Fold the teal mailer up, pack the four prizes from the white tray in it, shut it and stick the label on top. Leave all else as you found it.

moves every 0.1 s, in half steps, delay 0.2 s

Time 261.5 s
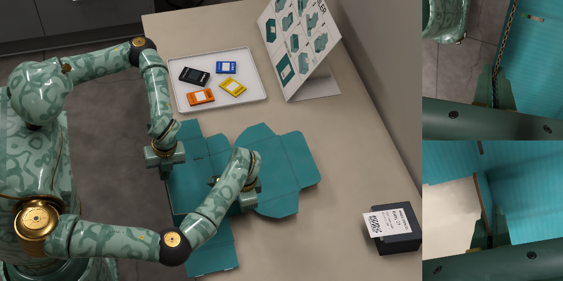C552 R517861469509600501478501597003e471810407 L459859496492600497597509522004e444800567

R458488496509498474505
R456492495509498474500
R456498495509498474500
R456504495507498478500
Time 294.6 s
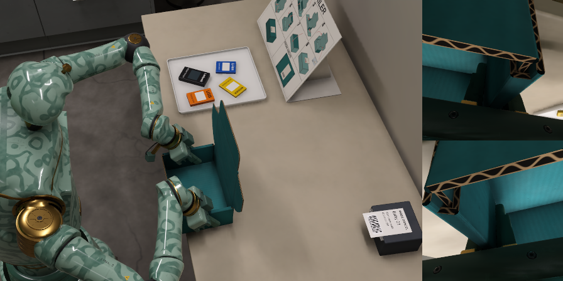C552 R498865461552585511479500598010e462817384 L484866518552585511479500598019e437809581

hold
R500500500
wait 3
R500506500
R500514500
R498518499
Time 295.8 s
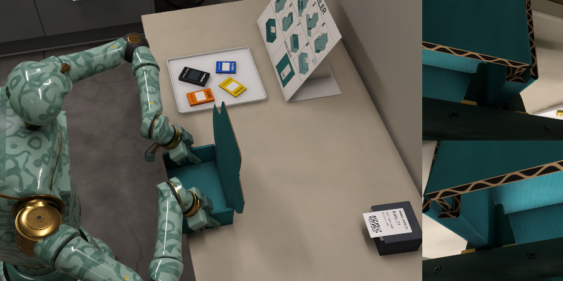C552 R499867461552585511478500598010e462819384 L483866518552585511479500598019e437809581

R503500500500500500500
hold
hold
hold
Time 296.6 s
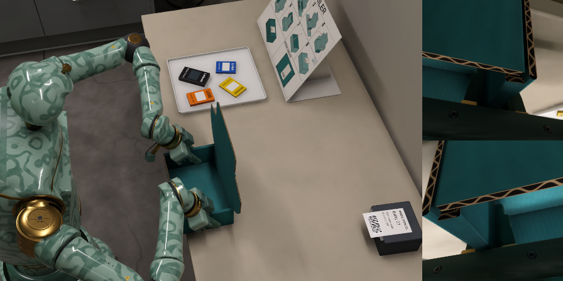C552 R499867461551585511478500598009e462819384 L484866518551585511479500598019e437809581

R498484499501500498500
R500452500
R500422500501500498500
R498408499 L498496499
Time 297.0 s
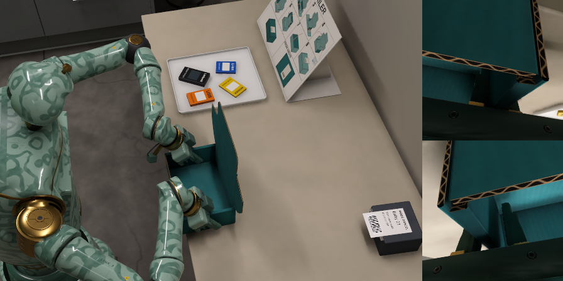C552 R499864461551585512478500598026e462818383 L485866517551585511478500598009e437809580

R498412499 L498494499
R498444499 L498486499
L500480500
R500498500 L500486500
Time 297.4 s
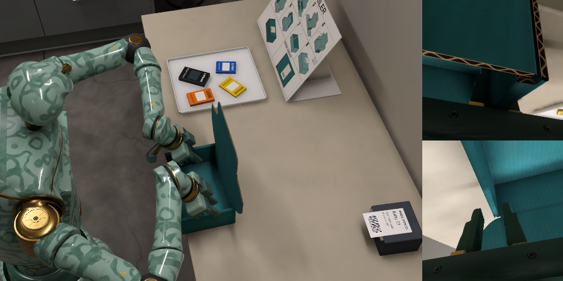C552 R499845461552584512478499598026e463806383 L485865517552585512478500598009e438808580

L500494500
hold
hold
L498498499
hold
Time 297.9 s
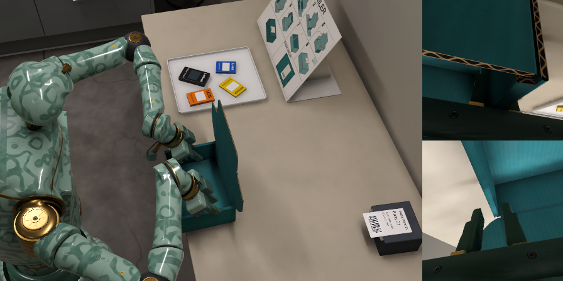C552 R499845461552585512478499598026e463806383 L485863517552585512478500598009e438807580

R497498500 L496498499
R494498498 L496496499
hold
L498498499
hold
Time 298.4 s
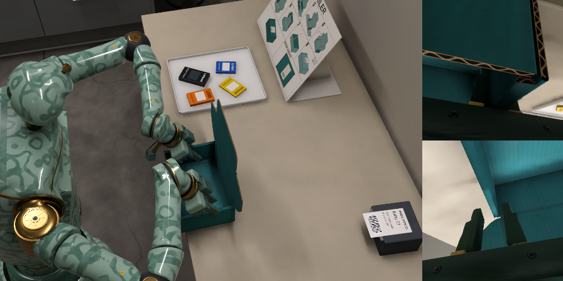C552 R498845461552585512478499598026e463806383 L484863517552585512478500598009e438807580

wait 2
L498498499498500499500 B503503500
B507507500
B511510501
B515513501
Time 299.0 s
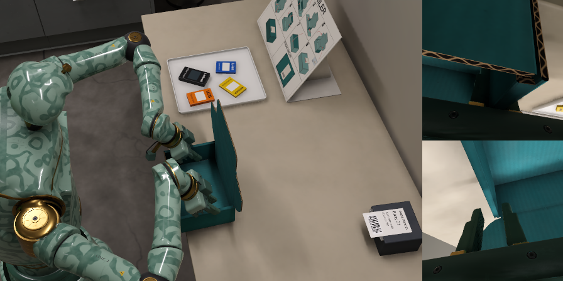C552 R499845461552584513478499598026e464806385 L485862518552585512478500598009e439807582

B518516501
B519518501
L499500502 B520519501
B519518501
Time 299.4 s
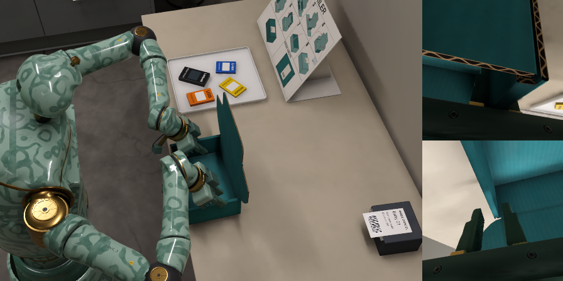C552 R504845469552585513478499597026e470806393 L490863526552585512477500597009e444807590

B518516500
B515514500
B511511501
B508507501
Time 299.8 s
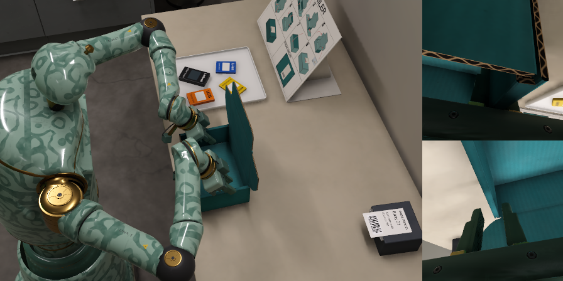C552 R511845479552585513478499597026e477806402 L497863535552585512477500597009e450807599

hold
hold
hold
hold
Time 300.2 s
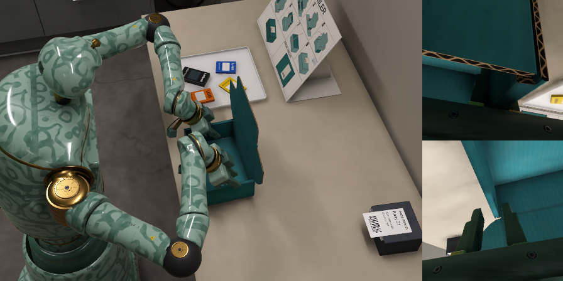C552 R513845482552585513477499597026e478806404 L499863538552585512477500597009e452807601

hold
hold
hold
hold
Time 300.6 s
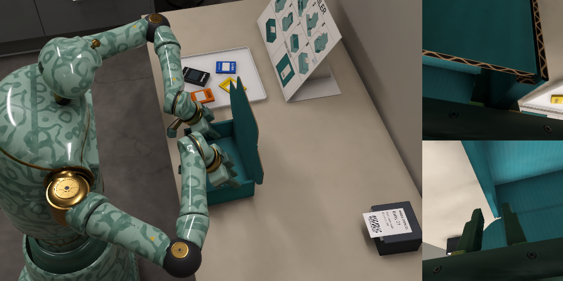C552 R513845482552585513477499597026e478806404 L499863538552585512477500597009e452807601

hold
R509480487505476496500 L515500533
R521462475512452494503 L532502568500502500500
R525458473515442493500 L538502580
R529460481513442492500 L538502580498502499500
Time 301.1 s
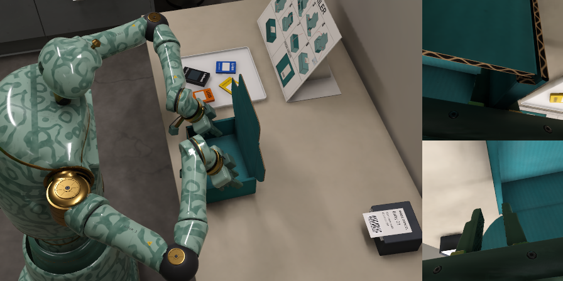C552 R514842480551583521466497594028e476807401 L501863543552585512478500597009e450807603

R533462492513442492500 L540502581
R536464502513442492500 L536502576
R540466510513442492500 L521508545500500500500
R543468516513442492504 L507512515
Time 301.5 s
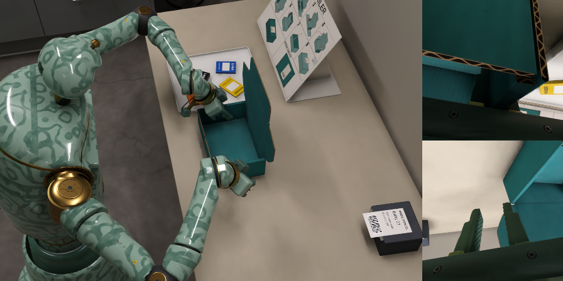C552 R522833477537577552425491566029e467811389 L511864562552585511479501598009e440810615

R546470519514444491500 L500510500
R545472520514444491500 L498504499500500500519
R542472521513442492500
R543472519513444492503 L497494500
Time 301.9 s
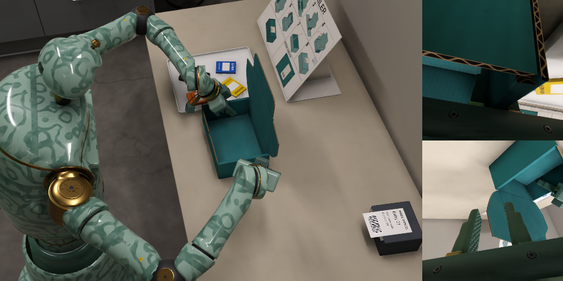C552 R532827481514569571404491527033e474813398 L512866564552585511479500598017e440812616

R541474518512448494500 L493464500
R538474516510454493500 L487432498
R523480512508466493500 L481414506501508506510
R508492506 L475404521501520518500
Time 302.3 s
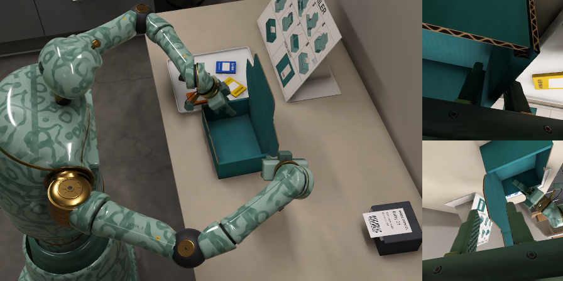C552 R541821484486562577401495486036e484809419 L511859564552585511479500598028e439808617

R503498500498498499500 L457422548501526528510
R500500497 L435460579502528531500
L417490603502530531509
L409500610502530531500
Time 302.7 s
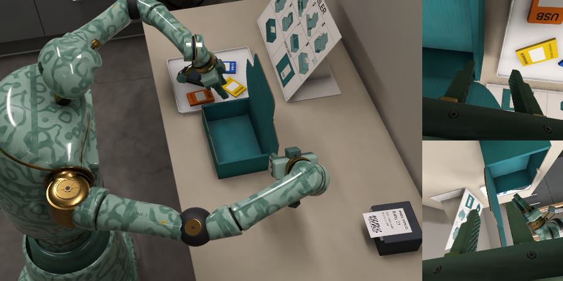C552 R543820485481561577402496479036e486806424 L501844574538592504497496600048e430799624

L409500610502528531510
L411498608502528531500
L418516598502530531511
L431546583504532532500
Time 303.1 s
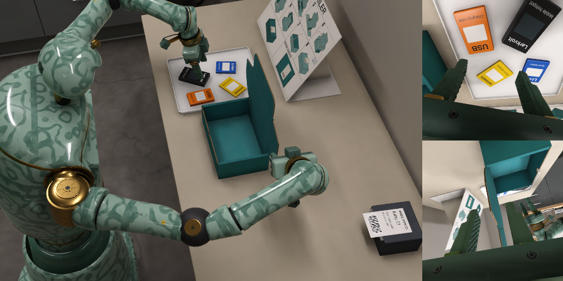C552 R542820485482562577402496480036e486806424 L485844595521598500517496598067e415799632

L453552557503526527500
L478528526
L492506507501502506500
hold
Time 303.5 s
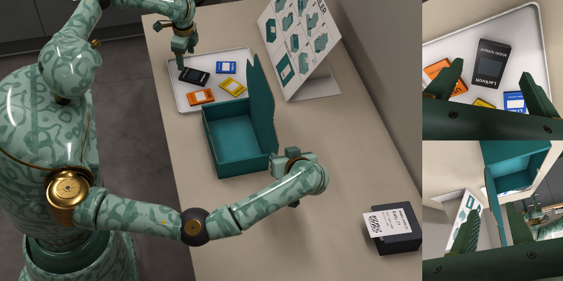C552 R543820485482562577402496480036e486806424 L473852611501600499537500593078e404802636

hold
L527540487
L549578477
L537580483
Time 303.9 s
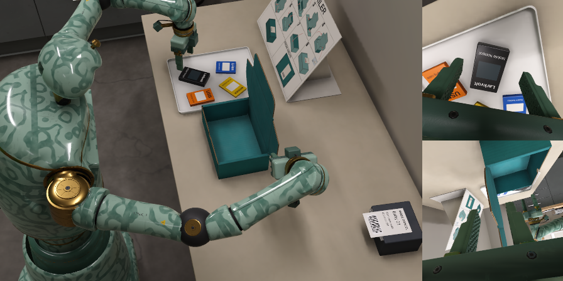C552 R542820485482562577402496480036e486806424 L475855610500600500536500593078e407803635

L512558494501500498500
L498532499
L498514499501500498469
hold
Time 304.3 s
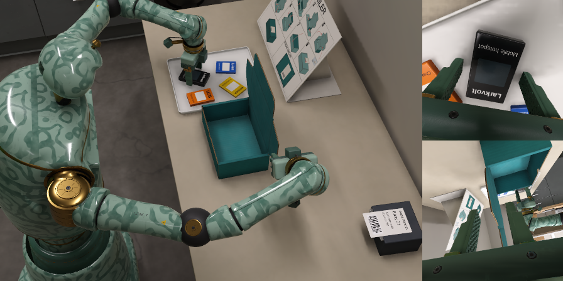C552 R542820485482562577402496480036e486806424 L479868608500600500536500593078e412809633

hold
hold
hold
L498500499
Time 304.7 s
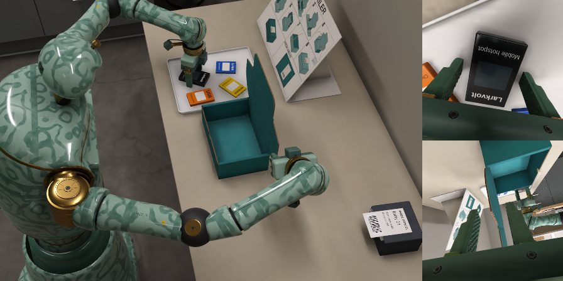C552 R542820485482562577402496480036e486806424 L480869608500600500536500593058e412809633

L498494499
L498468499
L501436498
L503400492500490500500e503454500
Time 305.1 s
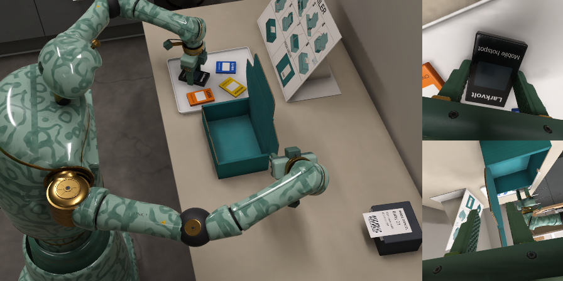C552 R543820485482562577402496480036e486806424 L480867608500600500536500593057e412808634

L508384479500480500500e515442493
L525412439500476500500
L545452399499476502500
L553482377502478501500
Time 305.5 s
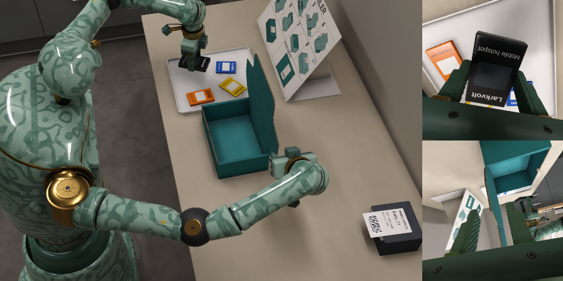C552 R542820485482562577402496480036e486806424 L482846601501600500525500597057e416798632

L554494373500478500500
L551500374498478499500
L552500375500478497500
L554502373500480497500
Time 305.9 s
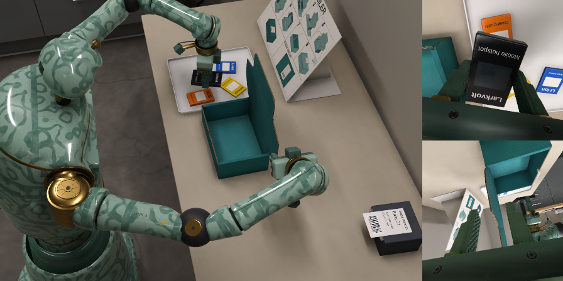C552 R543820485482562577402496480036e486806424 L492844578499600500510500599057e431793622

L555502371500480497500
L555500371500478497500
L552500372500478497500
L552500372500478497500
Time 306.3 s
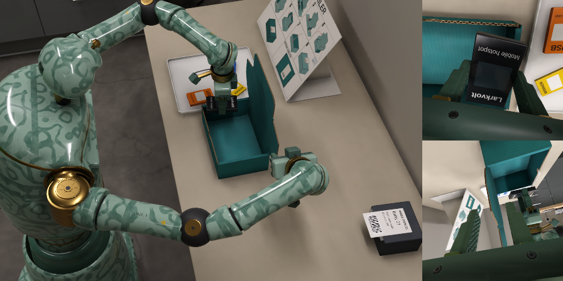C552 R543820485482562577402496480036e486806424 L504845550499600501494499600057e449790602

L549500382500480497500
L529500427498488496500
L509500474
hold
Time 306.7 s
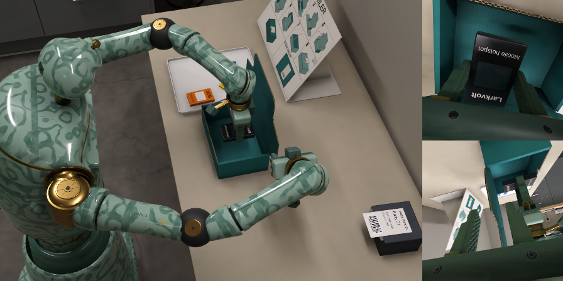C552 R543820485482562577402496480036e486806424 L515845524499600501479499598057e461790572

hold
hold
hold
L500536500
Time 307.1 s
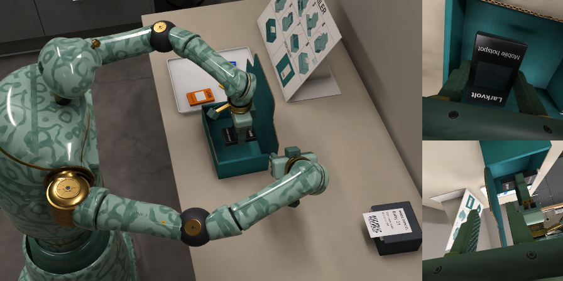C552 R543820485482562577402496480036e486806424 L515846523500600500479500598057e461790572

L502574501
L502590501
L499586502500500500500
L496564499
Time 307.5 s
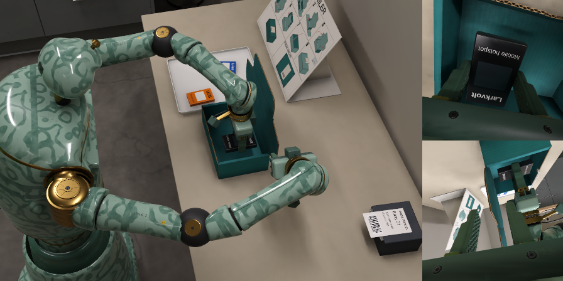C552 R543820485482562577402496480036e486806424 L515859524500600500479500598057e462798572

L498538499
L498518499
L497508500500500500514
L499502502
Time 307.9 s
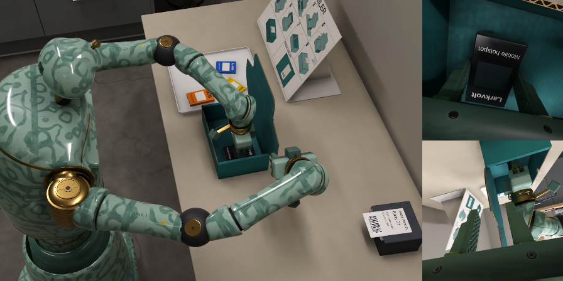C552 R542820485482562577402496480036e486806424 L515869524500600500479500598057e462803572

hold
hold
L498492499
L498454499
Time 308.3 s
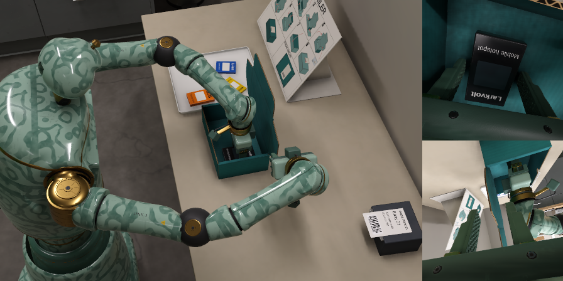C552 R542820485482562577402496480036e486806424 L515869524500600500479500598071e462804572

L499414502
L495386506500498500500
L486384519500496500500
L463424557
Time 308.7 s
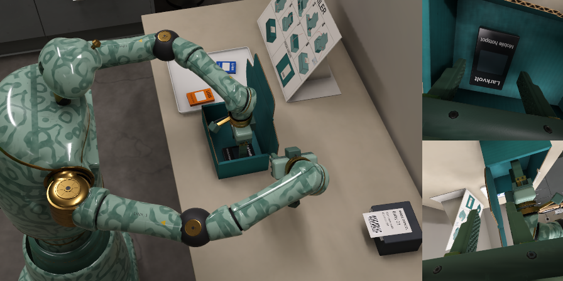C552 R542820485482562577402496480036e486806424 L515854524500600500478500598071e462795573

L440470592499498502500
L427494613499496502500
L425498616
L424500613500498503500
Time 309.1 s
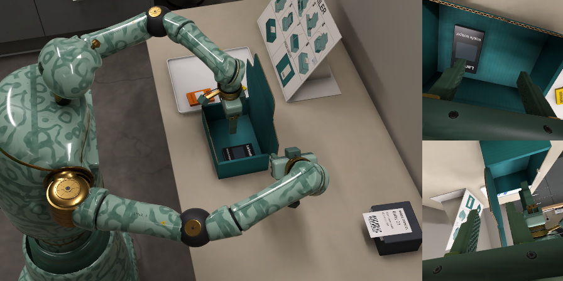C552 R542820485482562577402496480036e486806424 L506844538501600500477500597071e457788587

L424500613
L425500616500496503500
L425506612
L436532594
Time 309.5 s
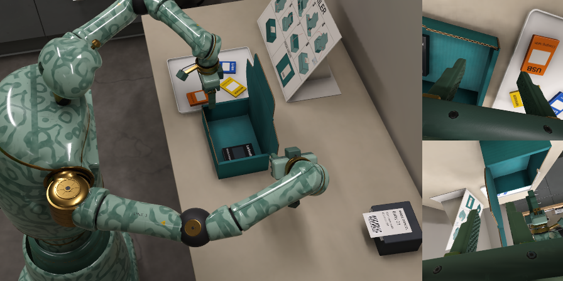C552 R543820485482562577402496480036e486806424 L488843566501600499474501597071e436788617

L449554572502498504500
L472542541
L491516513502498501500
L497502500
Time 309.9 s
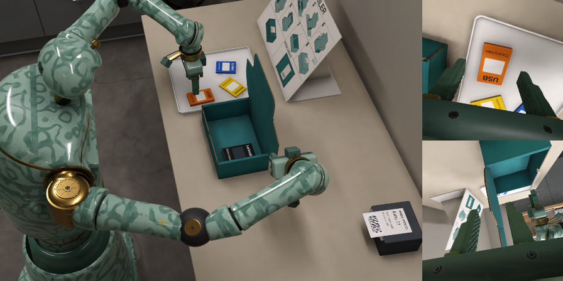C552 R542820485482562577402496480036e486806424 L478851582500600500473500596071e422794628

hold
L502506501500500500497
L524540508500500500497
L545574513
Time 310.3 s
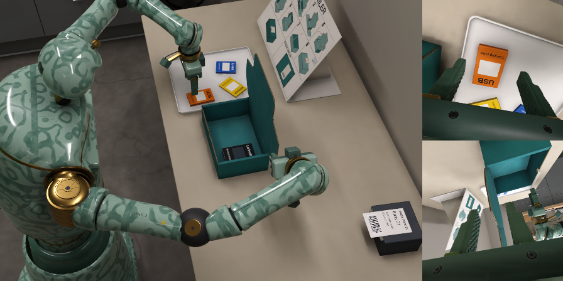C552 R542820485482562577402496480036e486806424 L478852582500600500472500596068e422794628

L535578510
R500498500 L512560504
L497534500
L497514500500500500476
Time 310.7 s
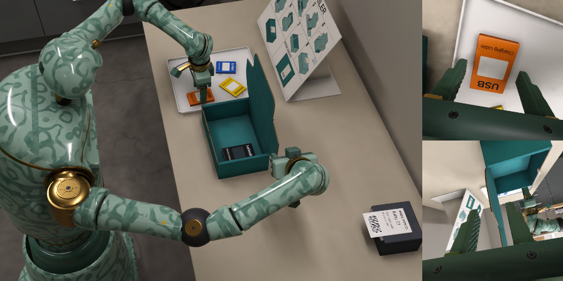C552 R543820485482562577402496480036e486806424 L485867584499600500472500596068e427802626

L500504500
hold
hold
L498496499
L498470499
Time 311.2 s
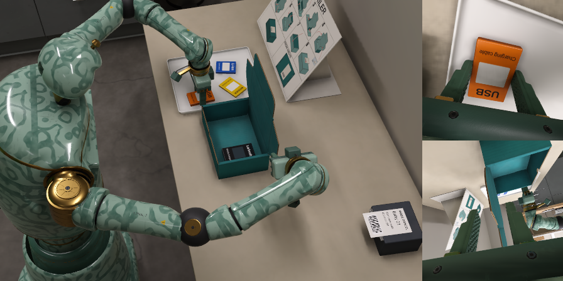C552 R542820485482562577402496480036e486806424 L485869584500600500472500596053e427803626

L500436500
L505400494
L511386481500502500500
L536414444500504500500
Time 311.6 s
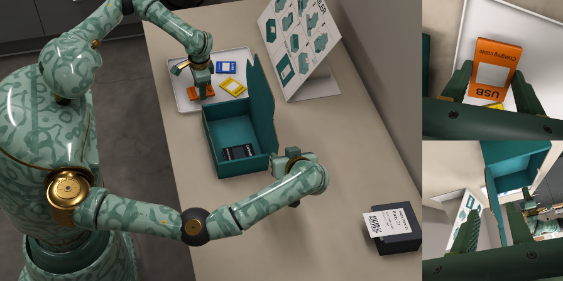C552 R543820485482562577402496480036e486806424 L485856584500600500472500596053e427797626

L562456409500506500500
L575486388500506500500
L575498384500504497500
L574502386500504497500
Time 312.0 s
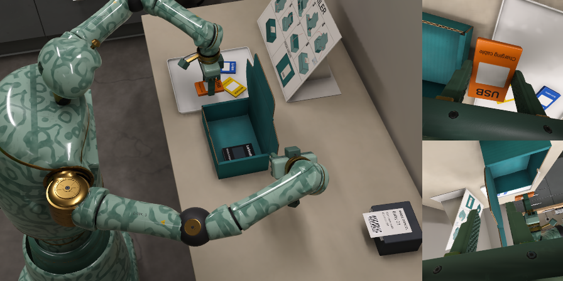C552 R543820485482562577402496480036e486806424 L494845570499600500476499597053e436790618

L569504392500504497500
L543504432
L513500475
hold
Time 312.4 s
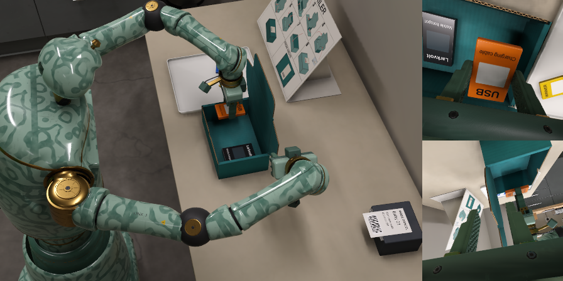C552 R543820485482562577402496480036e486806424 L510845546499600501478499598053e455789592

L499500502
L500508500
L500538500
L499572502
